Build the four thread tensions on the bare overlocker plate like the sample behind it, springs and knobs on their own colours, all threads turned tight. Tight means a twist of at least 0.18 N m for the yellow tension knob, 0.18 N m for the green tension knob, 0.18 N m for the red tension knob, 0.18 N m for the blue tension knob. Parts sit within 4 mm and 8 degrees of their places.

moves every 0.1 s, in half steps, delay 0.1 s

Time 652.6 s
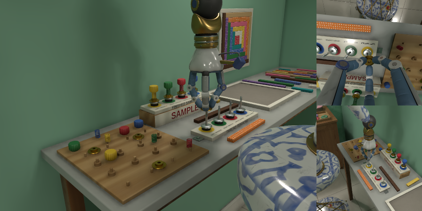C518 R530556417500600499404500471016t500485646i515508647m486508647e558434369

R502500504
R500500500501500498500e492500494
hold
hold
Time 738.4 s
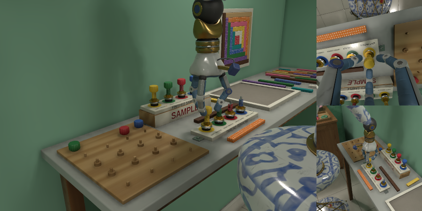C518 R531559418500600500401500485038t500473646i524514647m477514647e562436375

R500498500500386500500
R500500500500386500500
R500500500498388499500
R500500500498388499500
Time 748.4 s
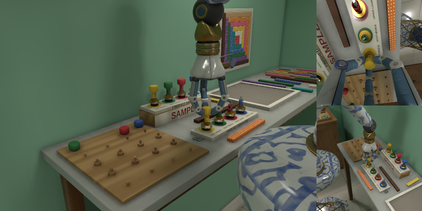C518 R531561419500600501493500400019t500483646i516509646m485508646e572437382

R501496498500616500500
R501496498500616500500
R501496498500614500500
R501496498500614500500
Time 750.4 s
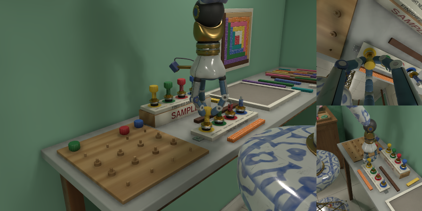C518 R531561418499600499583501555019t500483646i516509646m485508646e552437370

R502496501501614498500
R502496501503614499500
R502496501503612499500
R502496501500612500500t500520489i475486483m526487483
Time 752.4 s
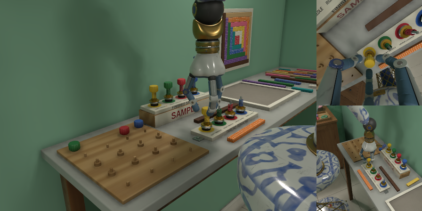C518 R531560418500600500596500472038t500473647i523514647m476513646e547437365

R500500500499388502500
R500500500497388501500
R500498500498388499500
R500500500500388500500
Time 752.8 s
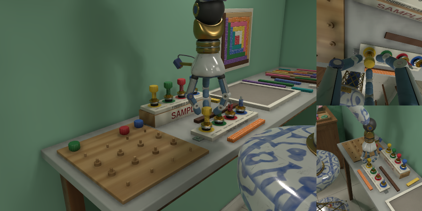C518 R531560418500600500587500550038t500473647i523514647m476513646e552436369

R500500500499388502500
R500500500499388502500
R500500500500388500500
R500500500500388500500
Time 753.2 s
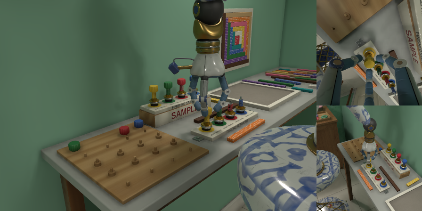C518 R531560418500600500524500597038t500473647i523514647m476513646e556436371

R500498500498388499500
R502498501498388499500
R502500501500388500500
R500502500500388500500
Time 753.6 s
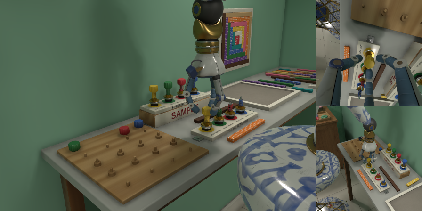C518 R531560418500600500447500584038t500473647i523514647m476513646e559436373

R500504500498396499500t500506500i495497500m504498500
R500504500498408499500t500511500i490494500m509495500
R500504500499432502500t500512500i490494500m510494500
R500502500499464502500t500506500i495497500m506497500
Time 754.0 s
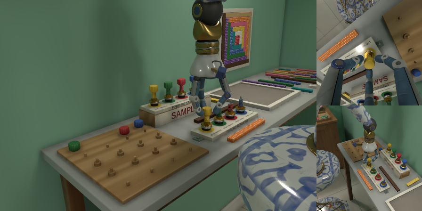C518 R531560418501600500403501526029t500478647i519511647m479512647e562436376

Rt500504498i495497497m504498498
Rt500512493i485490491m514493492
Rt500519489i477486484m522488486
R500500500500514500500t500520490i477486485m522488486
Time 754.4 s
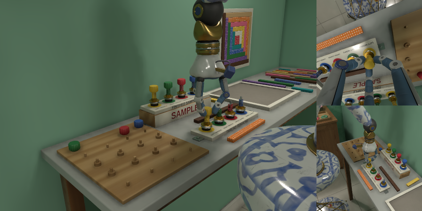C518 R531561418500600500401500510022t500482647i516510647m483509647e563436377

R498498499500542500500t500516492i481488488m518491490
R498496499501572498500
R498496499501592498500
R498498499502604501500t500517491i478488486m519488488
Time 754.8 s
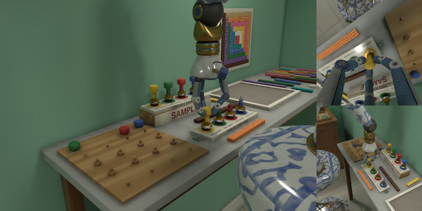C518 R531561418500600500407501537020t500483646i516509647m484510646e562436376

R500498500502608501500t500519490i475486484m522487486
R500496500500600500500t500521488i473485482m524486484
R500496500500580500500
R500496500502566501500
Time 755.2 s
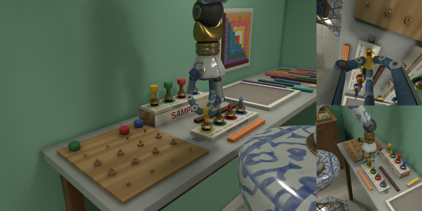C518 R531561418501600499456501590019t500483646i516509646m484509646e558436374

R500496500502560501500t500519490i475486484m521487486
R498496499500558500500t500515493i480490489m516489491
R498496499500558500500t500517492i477488486m518487489
R499496502500558500500t500516492i478489487m517488490
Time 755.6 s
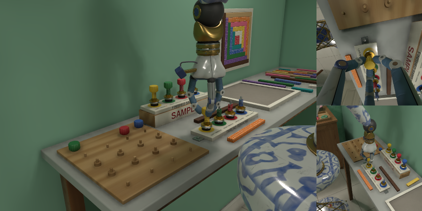C518 R531561418500600499499501600020t500483646i516508647m485510646e556436372

R500498500500558500500t500518491i475488485m519486488
R500498500502558501500t500520489i473487482m521485485
R500496500502558501500t500521488i471486481m522484484
R499496502500552500500i471487481
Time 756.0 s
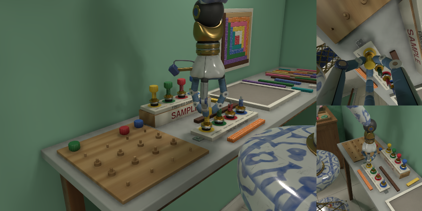C518 R531561418500600499540501592019t500483646i517508647m485510646e554436371

R499496502501538498500t500521489m521483485
R499496502501524498500
R500500500500494500500
hold
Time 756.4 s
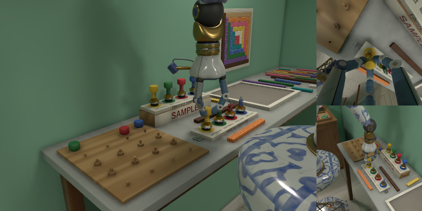C518 R531561418500600499564500577019t500483646i517508647m486511645e553437370

hold
R500498500500500500500
hold
R500498500500502500500
R500498500500512500500t501520489i471488481m521482485
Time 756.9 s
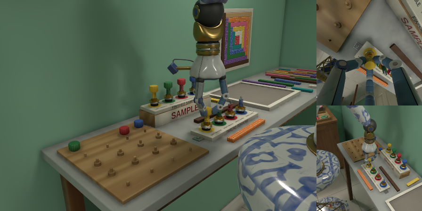C518 R531561418500600499559501581019t500483646i516509647m485510645e553436371

R502498501500520500500
R502498501500524500500
R500498500500524500500
R500498500500518500500
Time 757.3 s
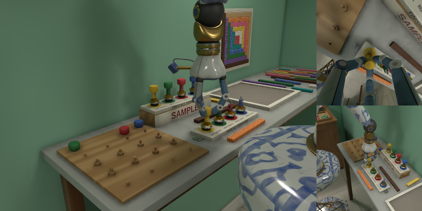C518 R531561418499600499568501574019t500483646i517508647m486510645e553437370

R500498500500512500500
R502500501500510500500t501520489i470489481m519481485
R500500500500500500500
hold
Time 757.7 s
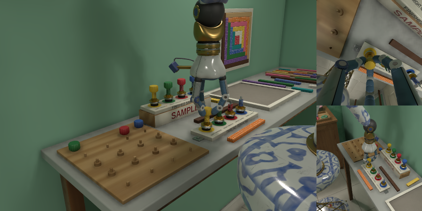C518 R531561418499600499574502567019t500483646i517508647m486511645e552437370

hold
Rt501520489i469490481m519480485
hold
Rt501518490i473488483m519484486
R500498500t500509496i486496494m508492495
R500494500502502497500t500499500i500500501m500500501
Rt500499500i500501500m499500500
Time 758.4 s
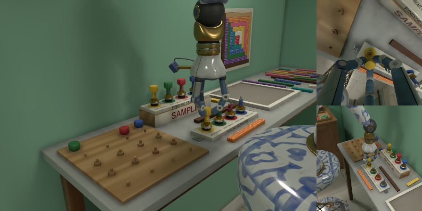C518 R531561418499600499573502568020t500483646i517508647m486511646e553437370

R499496502t500499500i501501500m499500500
Rt500499500i501501499m498500499
R500498500t500497499i502502499m497501499
Rt500494499i504503499m494502499
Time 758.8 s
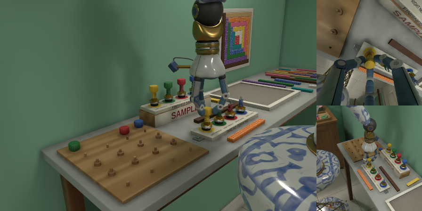C518 R531560418500600500573500568025t500480647i519509647m483512646e552436369

Rt500494500i503503500m495502501
Rt500497501m497500501
R500496500i500501500
R500488500
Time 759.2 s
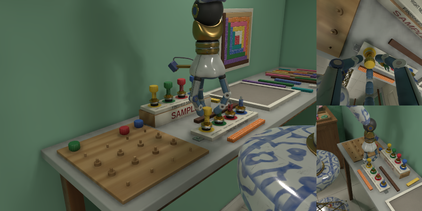C518 R531560418500600500574500568035t500474646i523512647m478514646e552436369

R500478500
R500474500500498500500
R489476498500490500500
R466486490500472500500
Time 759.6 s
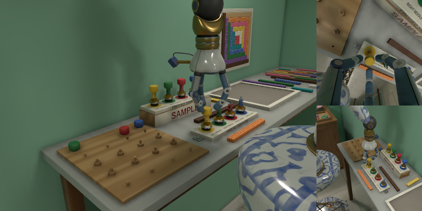C518 R531557418500600500573500568035t500474647i522512647m478513647e554435367

R437496482500454500500
R411500475500442500500
R395500471500436500500
R388500469500434500500
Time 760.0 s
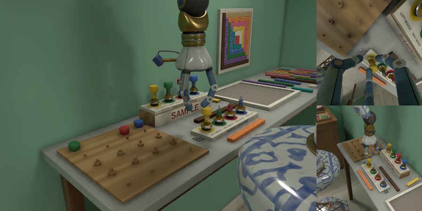C518 R519555415501600500551500586035t500474647i522512647m478513647e551436366

R387500468499434502500
R387500468499434502500
R387500468499434502500
R387500471499434502500
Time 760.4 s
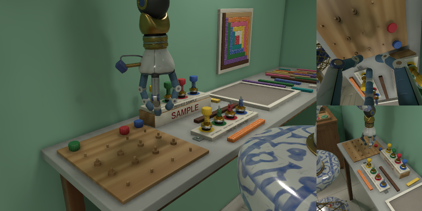C518 R496555409501600500505500600035t500474647i522512647m478513647e542440367

R387500471499434502500
R388500469500434500500
R387502468502434501500
R387504468501434503500
